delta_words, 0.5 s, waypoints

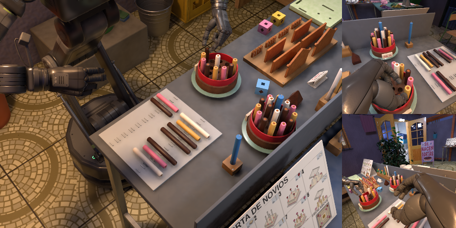R -215 775 750, 47 61 64, 88 -28 -37, 24, tips 15 27 124, 23 66 126, 7 66 125, -10 40 66, -21 39 60. L 137 969 1078, -48 80 -36, -59 0 80, 13, tips 15 -27 124, 15 -66 125, 7 -43 71, -10 -41 61, -22 -40 57. Base. Camera 1932, 0 79 62, 100 0 0

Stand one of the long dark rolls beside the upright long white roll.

R right 0t500500500i500500500m500499500l500500500 L left 42 down 1 near 71 tipnear 1 cw 16 tipright 23 close 1t500499500i500500499m499500503r500501505l500500502 B501499500
